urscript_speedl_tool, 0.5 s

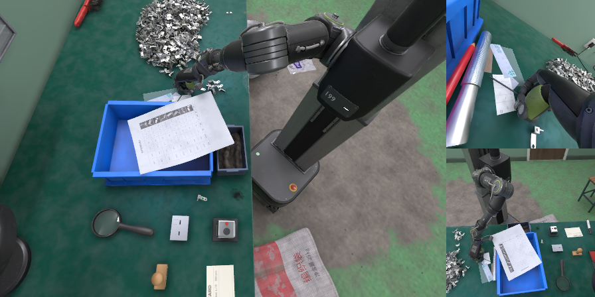R -99 744 575, -4 99 -16, -88 4 48, 0, tips 19 41 95, 23 56 95, 7 50 62, -12 47 56, -25 45 52. Camera 1501, 7 91 40, 100 -8 0

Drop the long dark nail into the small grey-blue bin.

speedl(in_tool([0.003, -0.001, -0.022, 0.00, 0.00, 0.00]), a=5)
rq_move(254)
set_thumb([-0.003, -0.013, 0.011])
set_index([-0.002, 0.009, 0.006])
set_middle([0.000, 0.000, -0.002])
set_ring([0.000, 0.002, -0.001])
set_little([0.000, 0.002, -0.002])
